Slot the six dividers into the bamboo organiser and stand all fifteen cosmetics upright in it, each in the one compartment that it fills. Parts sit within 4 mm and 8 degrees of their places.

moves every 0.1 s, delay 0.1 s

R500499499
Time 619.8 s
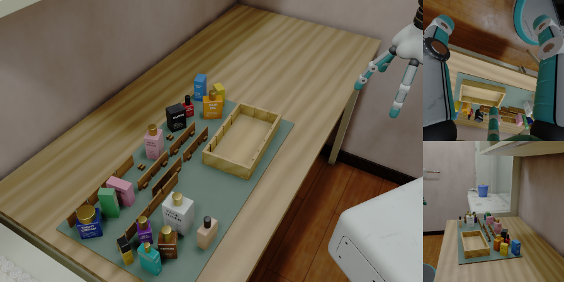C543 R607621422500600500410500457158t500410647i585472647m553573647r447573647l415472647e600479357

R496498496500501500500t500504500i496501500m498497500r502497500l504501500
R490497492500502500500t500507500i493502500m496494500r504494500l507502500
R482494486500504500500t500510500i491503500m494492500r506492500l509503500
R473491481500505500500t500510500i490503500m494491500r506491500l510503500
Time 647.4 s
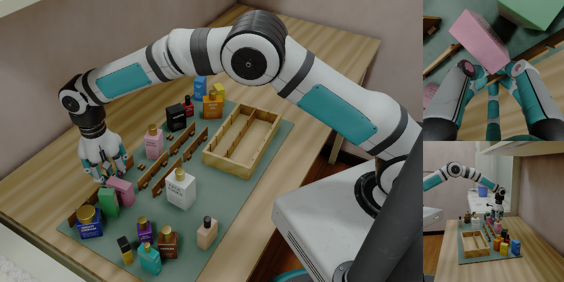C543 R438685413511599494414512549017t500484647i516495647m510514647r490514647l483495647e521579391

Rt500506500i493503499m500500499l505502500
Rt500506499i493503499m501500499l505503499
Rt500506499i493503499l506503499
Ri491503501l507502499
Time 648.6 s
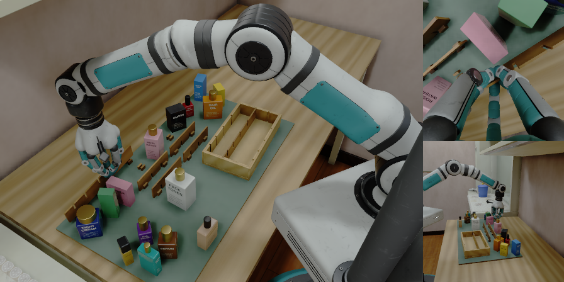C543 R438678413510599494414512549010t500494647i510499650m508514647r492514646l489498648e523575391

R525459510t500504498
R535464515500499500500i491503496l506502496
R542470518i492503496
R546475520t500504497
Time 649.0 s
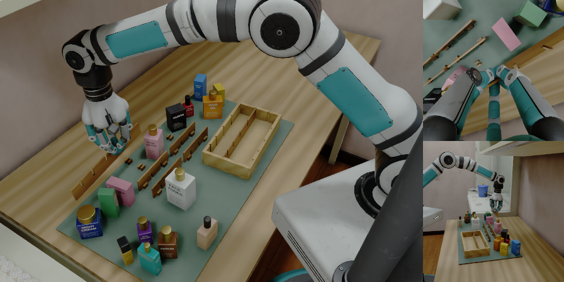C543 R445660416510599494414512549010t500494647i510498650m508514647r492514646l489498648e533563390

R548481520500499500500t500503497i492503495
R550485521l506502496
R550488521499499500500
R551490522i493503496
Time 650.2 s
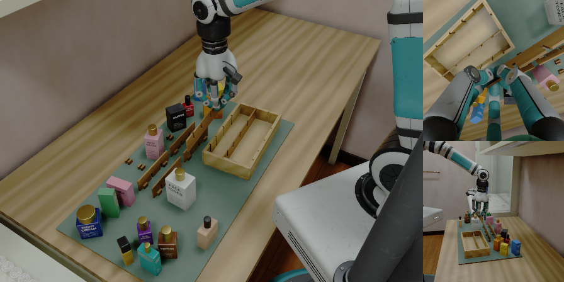C543 R510648445508599493412510545010t500494645i510499649m508514647r492514646l489498647e573540389

R548516520t500502498i494504497
R546521520500499500500i495504497
R539526516
R528530511
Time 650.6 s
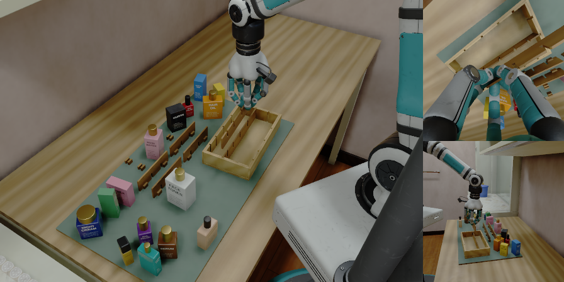C543 R530655454508599492411510544010t500493645i510499649m508514647r492514646l488498647e578540390

R517529507
R508522503
R503512500
R501505499i495505497
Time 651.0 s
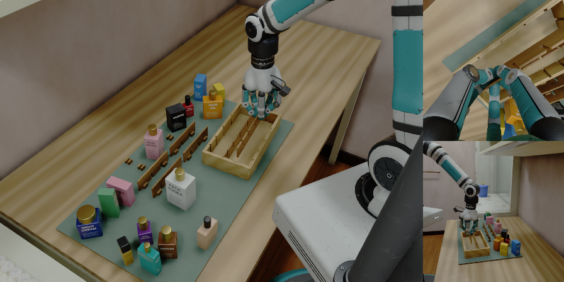C543 R538667457508599492411511544010t500493645i510499649m508514647r492514646l488498647e577541396

R501500499l504503498
hold
hold
hold
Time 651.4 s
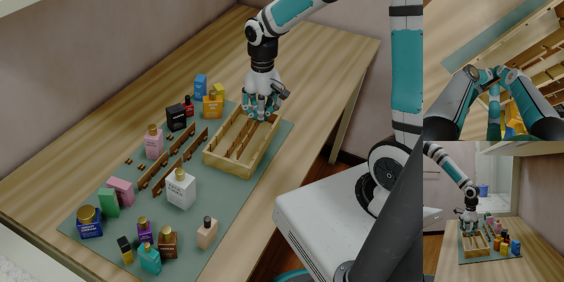C543 R538669457508599493411511544010t500493645i510499649m508514647r492514646l488498647e577542396

Ri496505497
hold
hold
Rt500502498
hold
hold
Rl503503497
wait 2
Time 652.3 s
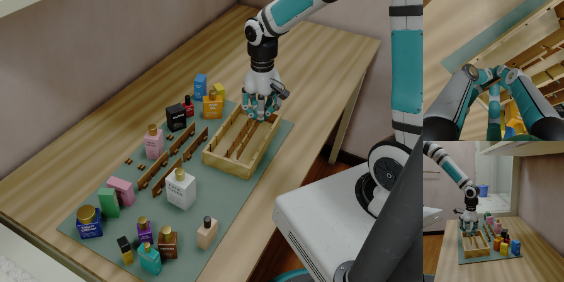C543 R538669457508599493411511544011t500493644i510499649m508514647r492514646l489498647e577542396

hold
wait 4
R502504500496499503500
R502508499492499505500
R502508500493499504500
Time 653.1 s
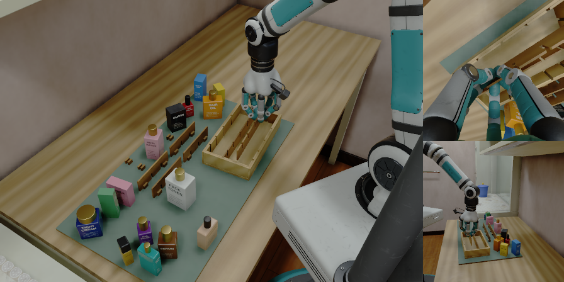C543 R538669457507599491411510543011t500493644i510499649m508514647r492514646l488498647e576542397

R501506500
R502505499
R502504499
R502503501
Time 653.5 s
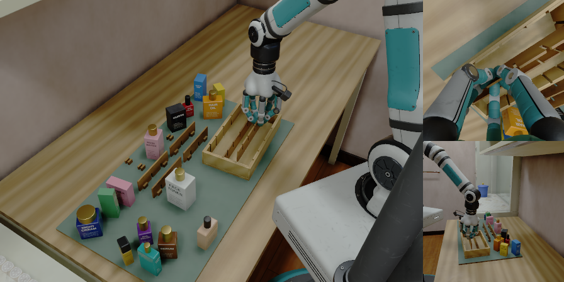C543 R538673457504599485410510542011t500493644i510499649m508514647r492514646l488498647e575543401

R502502502
R502502501501500500500l503503498
hold
R501501499502500499500
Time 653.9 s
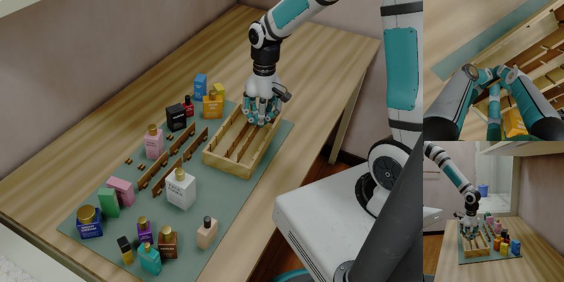C543 R538674458504599485410510542010t500493644i510499649m508514647r492514646l488498647e575544402

R500502499502500499500
hold
R501500499
hold
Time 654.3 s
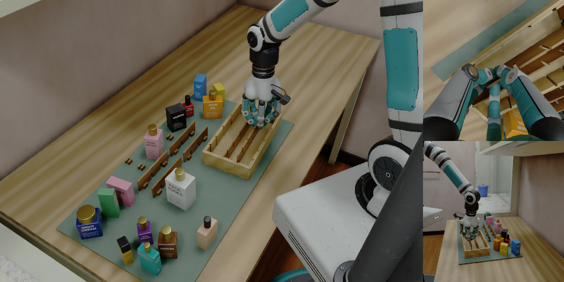C543 R538675457505599487410510542010t500493644i510499649m508514647r492514646l488498647e575544402

hold
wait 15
R501500500499500501500
R501501500498500502500
hold
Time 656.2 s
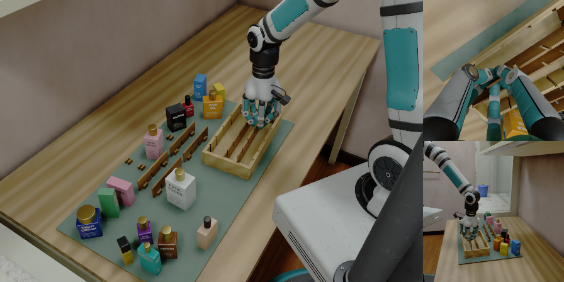C543 R538675457504599486410510542010t500493644i510499649m508514647r492514646l488498647e575544402

R502502499
R502504499
R501507499
R501508499
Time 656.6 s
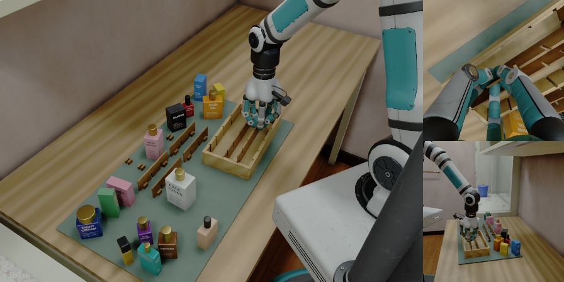C543 R538676457503599485410509542010t500493644i510499649m508514647r492514646l488498647e574544403

R501507499t500501499
R501504499t500497500i501504499m501496498r500497499l499502499
Rt500489501i510501500m503500500r498500500l492500501
Rt500483501i516499500m505502501r496503501l487498501
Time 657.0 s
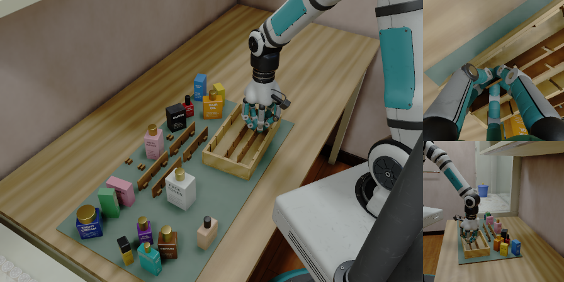C543 R538679457503599485410509542011t500492644i510499649m507514646r492514646l488498647e573545405

Ri516499499m505503501r496503501l489498501
Rt500492500i512497498m505502500r496502500l492497500
Ri506497498l498498500
Rt500501501i500497499m501500500r499500500l501499500
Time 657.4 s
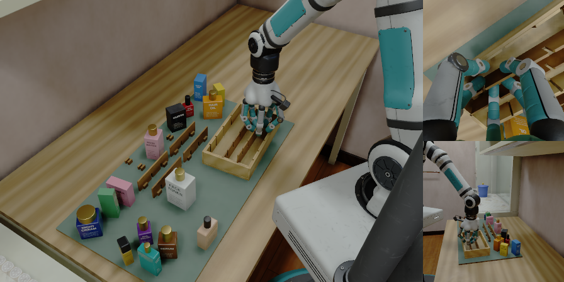C543 R538680457503599485410509542027t500476645i525497648m512517647r488517647l477495647e573546405

Ri497499500
Ri496500500m499500500l502500499
Rt500502501i496500500
R501499500t500499501i499499500m498499500r501499500l503500500
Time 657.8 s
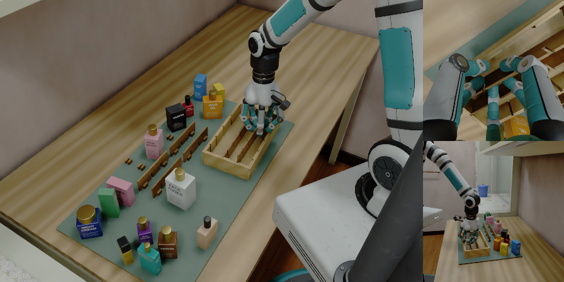C543 R538679457503599485410509542028t500477646i524495647m513517647r487517647l477494647e573545405

R501495499t500503500i497500500
R501490499t500502499i495501498m496495498r504496498l505501498
R501483499t500510495i484504492m491487492r510487492l515504492
R501480500t500516491i475507485m485479485r515479485l524507485
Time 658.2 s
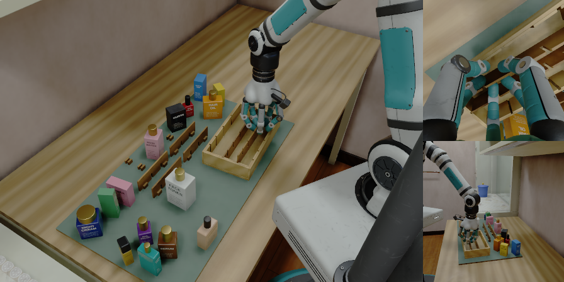C543 R538678457503599485410509542024t500479646i521495647m511516647r488516646l480495647e574545404

R501484500t500516491i478506486m487482485l521506486
R501489499t500509496i487505492m492489491r508489491l513505492
R497494493501500500500t500492505i511498506m506509505r493509505l489498506
R492497484503501501500i512498506r494509505l488498506
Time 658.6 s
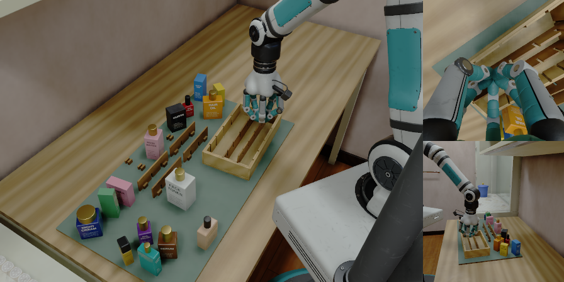C543 R538671457503599485410509542003t500488642i508496640m505506641r494507641l492496641e576543400

R485499474505501501500
R480499467506501501500
R478499464507501502500i502500501m501502501
R480499466507501502500
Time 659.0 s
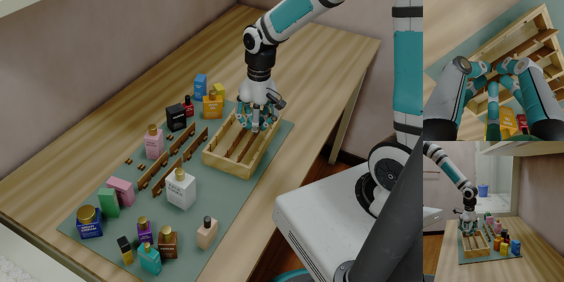C543 R532671448502600492410506544022t500480646i519494646m511515646r489515646l481494646e577540392

R485499473505500502500
R490500482503500501500t500501500i499500500l501500500
R496503491
R499507498
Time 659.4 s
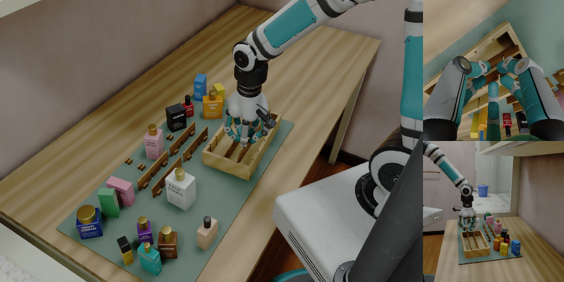C543 R524671436500600500411500545023t500480647i520494647m511515646r488515646l481494647e578538385

R501509500
R501509500500500501500
R501509500
R502509500
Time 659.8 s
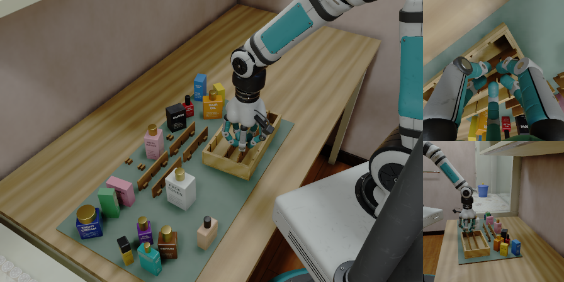C543 R524674436500600500411500545022t500481646i519494647m511515646r488515646l481494646e576539387

R501509500
R501507499
R501504499
hold
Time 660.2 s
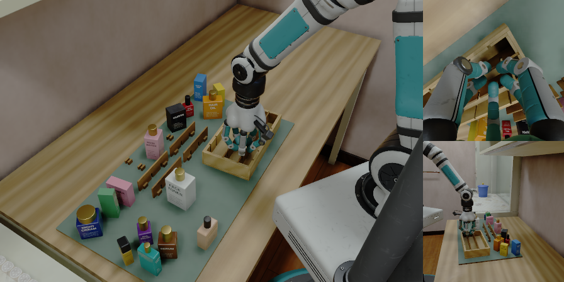C543 R524678436500600500411500545022t500481646i519494647m511515646r488515646l481494646e574540389

hold
hold
R498493500t500498500i501499500m502502500r499502500l498499500
R494487501
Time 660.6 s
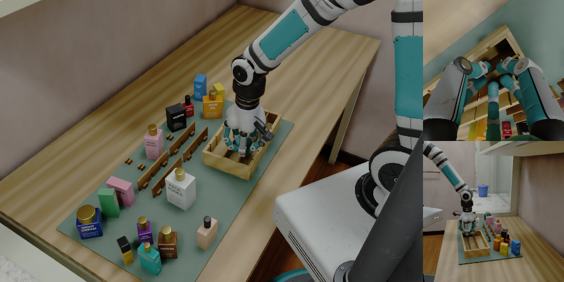C543 R524679436500600500411500545022t500481646i519494647m511515646r488515646l481494646e574540389

R483484501499501499500
R472484501499501498500
R460488502498502497500i501500500
R453492503498502496500
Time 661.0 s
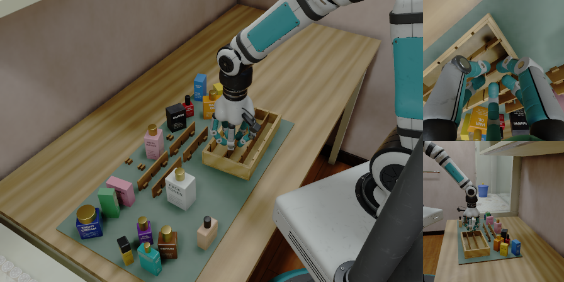C543 R515672436502600499411502546027t500479646i520493647m513517646r488517646l480493646e572540388

R450498503498502496500
R451503502498502497500
R459509502498502498500
R469513502499501499500
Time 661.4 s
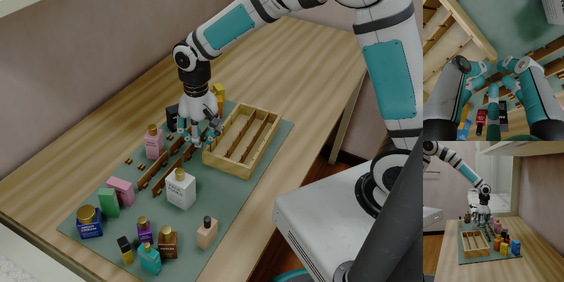C543 R493673437508600496413509549027t500479646i521494647m513517646r487517646l480493646e558547394

R483513501
R492510500500500500500
R498505500
hold
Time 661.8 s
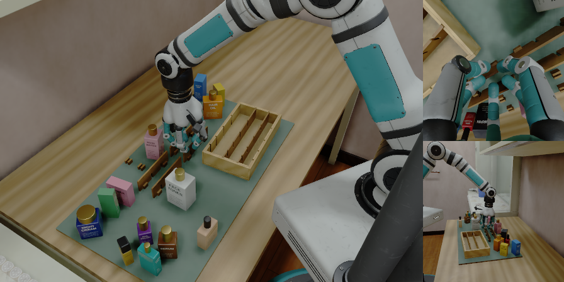C543 R486678438509599495414511549027t500479646i521494647m513517646r487517646l480493646e550553398

hold
hold
R502506500
R502513500t500501500i498500500m499499500r500499500l501500500
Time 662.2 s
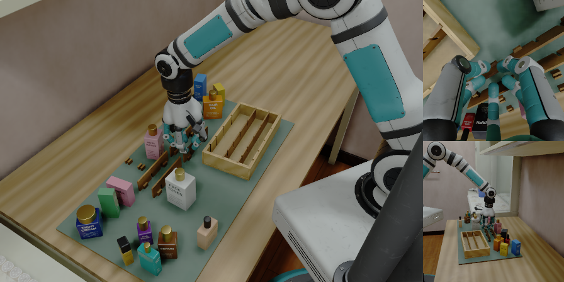C543 R486678438509599495413510549027t500479646i521494647m513517646r487517646l480493646e549553398

R502515500t500505500i495501500m497496500r502497500l504501500
R501512499
R501507499t500505500i495502500m497496500r503497500l505502500
Rt500505500i495502500m497496500r503497500l505502500
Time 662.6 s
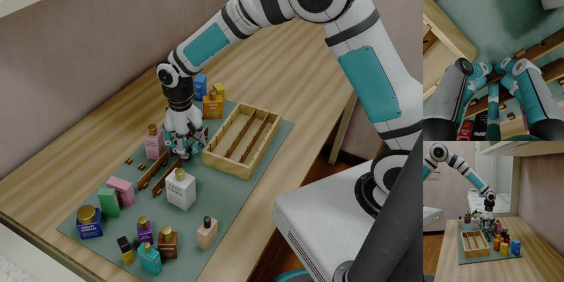C543 R486684438509599495414511549020t500483647i517494647m511514647r489515646l482494647e547555400

Rt500505500i495502500m497496500r503497500l505502500
Rt500505500i495502500m500500499r502496500l505502500
Rt500505500i494502499m500500499r500499500l506502499
Rt500505500i494503499r499500500l506502499
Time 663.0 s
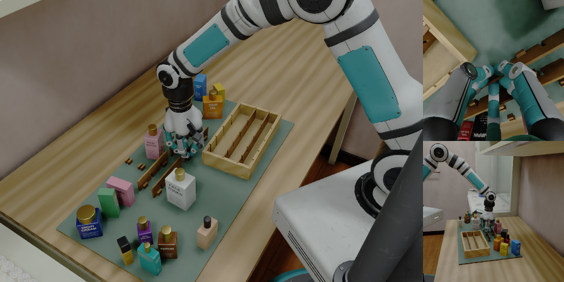C543 R486685438509599495414510549013t500488647i513495648m509513647r491513647l487495647e547556400

Rt500506500i493503500l507503499
Rt500506499i492503501l507503500
Ri492502500l509503501
Rt500505497i491502494m498495498r503494497l508502496
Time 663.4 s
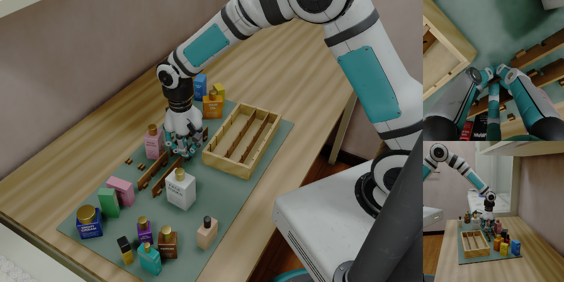C543 R486685438509599495413510549013t500491648i511498651m509515647r491515647l489497650e547556400

R501494500t500506496i491502492m497494497l508502493
R501487500
R504476499500496501500
R510467498500491501500t500504497i493502495l506501495
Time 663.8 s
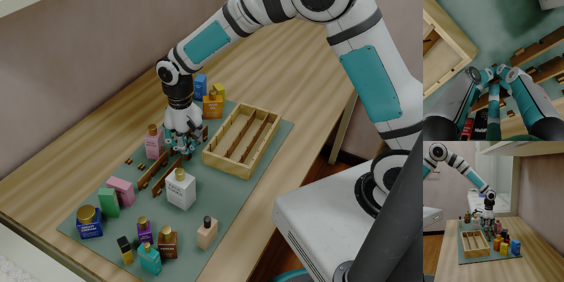C543 R486681438509599495413510549011t500492647i510498648m508514646r491514647l490498648e548555399

R518464496500481502500
R527468494500471502500i493502496l506502496
R531474493501466501500
R532480493501465501500
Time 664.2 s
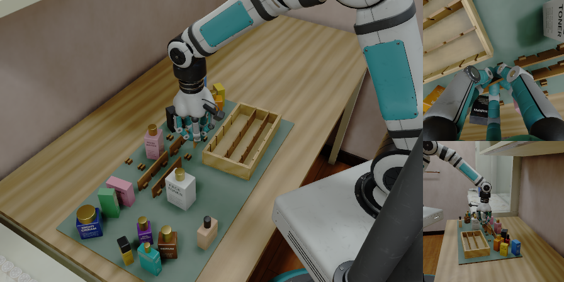C543 R495667436507600498402507518011t500492647i510498648m508514646r491514647l489498647e558547393

R532485493500464501500i494503496
R533488493501464500500l506502497
R533491493501464499500t500503498l505502497
R532494492501464499500
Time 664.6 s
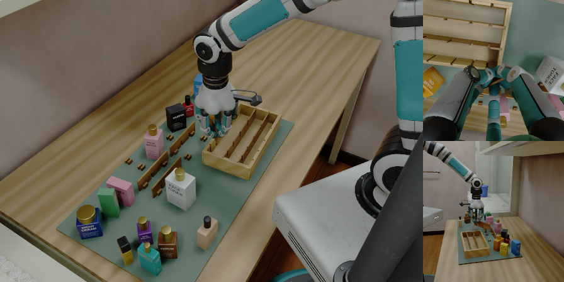C543 R508662433506600503406506466011t500492646i510498648m508514646r491514647l489498647e572540385

R532498493502464499500m499495498
R532502493502464499500
R530508494501467498500i495503497
R525516495501472498500l505503497
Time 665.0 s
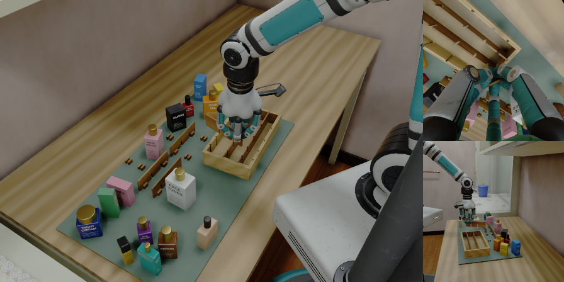C543 R522662431504600508436509423011t500492646i510498648m508514646r492514647l489498647e583537378

R517519496501482499500t500503498
R509517498501492499500
R503511500l504503497
R501505500500499500500
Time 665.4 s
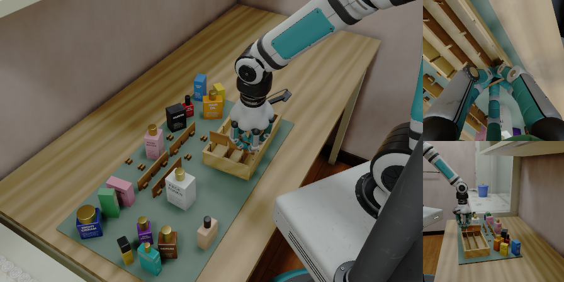C543 R527668429504599510455511411011t500492646i510498648m508514646r492514647l489498647e584537378

hold
Ri496504497
hold
hold
R501499500
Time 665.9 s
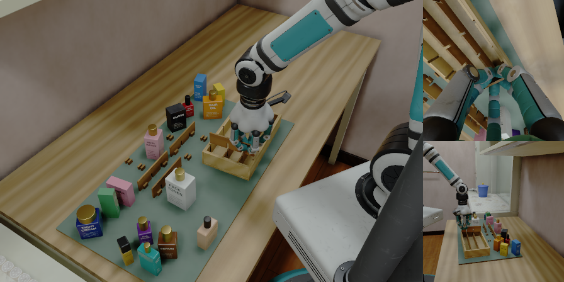C543 R527670429504599510456511411011t500492646i510498648m508514646r492514647l489498647e583537378

Rt500502498
hold
Ri496504497
Rl503503497
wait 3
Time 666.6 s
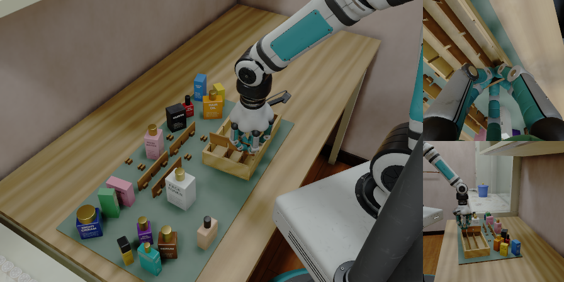C543 R527670429504599510456511411011t500491645i510498647m508514646r492514647l489498647e583537378

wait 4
R501500500500500501500i497504498
R502503500498500507500
R503506501496500512500
R502506502497500510500
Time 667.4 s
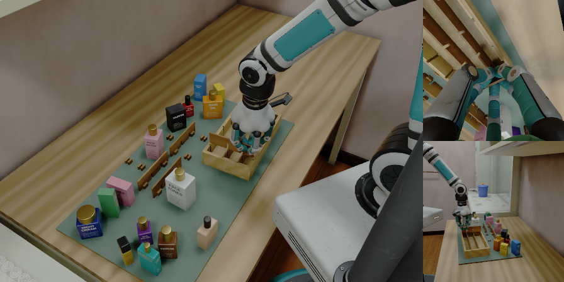C543 R527671429497600508455506411011t500491645i510498647m508514646r492514647l489498647e584537378

R501506501l503504498
R501505500
R502504500500500501500i497505497
R503503499
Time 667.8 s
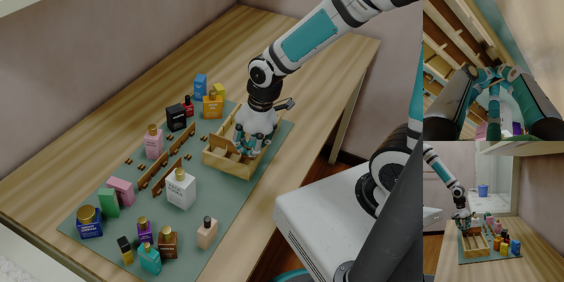C543 R527673430491599506455502411011t500491645i510498647m508514646r492514647l489498647e584537379

R504503498
R503502499500500498500
R501501500499500497500m499495498
R500501500498500497500t500502499i497504498
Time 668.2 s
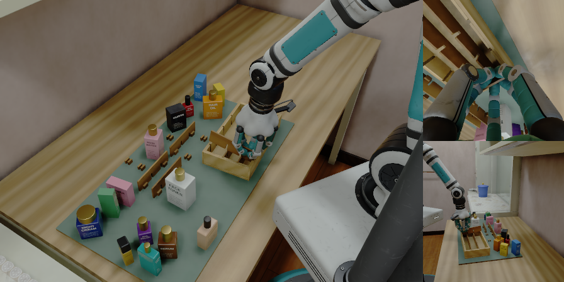C543 R528675430492599506455502411011t500491645i511499647m508515646r492514647l489498647e584537379

R500501501498500497500
hold
R500500500500499499500
hold
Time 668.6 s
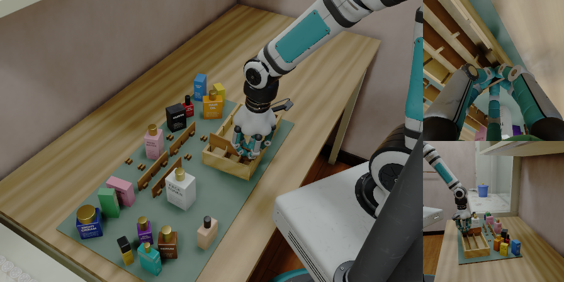C543 R528675430495600504455501411012t500491645i511499647m508515646r492514647l489498647e582537381

R501500499500500500500
hold
hold
hold
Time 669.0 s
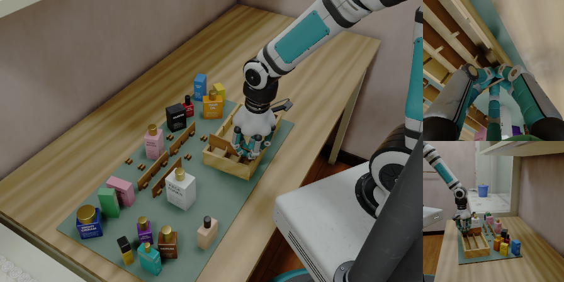C543 R527675430496600504455502411012t500491645i511499647m508515646r492514647l489498647e581537382

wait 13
R503498500500499500500
R504498500500498500500
R503499499500498500500
R502500499500499499500
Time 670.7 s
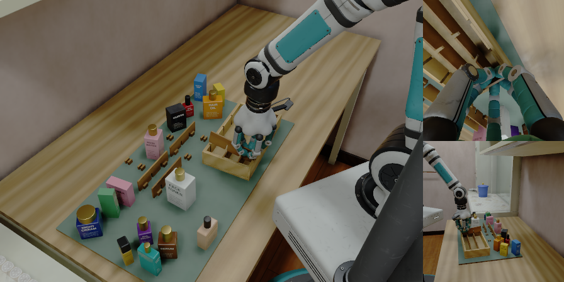C543 R528675430495600504457502410012t500491645i511499647m508515647r492514647l489498647e582537381

R501501500499500498500
R501501500499500498500
R501502500499500498500
R500501500499500498500
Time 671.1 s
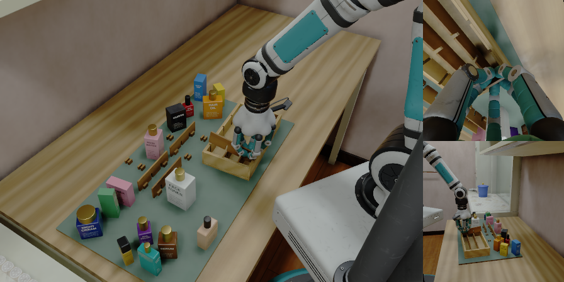C543 R528676430498600503457502410012t500491645i511499647m507515647r492514647l489498647e581538382

hold
hold
R501500500
hold
hold
